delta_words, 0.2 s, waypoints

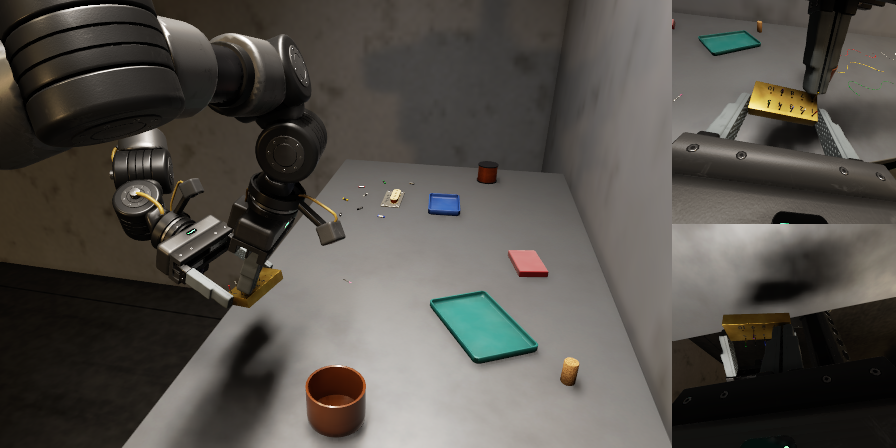R -124 363 596, -34 94 9, -24 0 -97, 1. L -137 389 639, 82 35 -46, -51 5 -86, 80. Camera 472, -1 42 91, 100 1 0

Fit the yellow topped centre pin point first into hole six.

R down 2 open 4 L up 1 tipaway 0 close 10
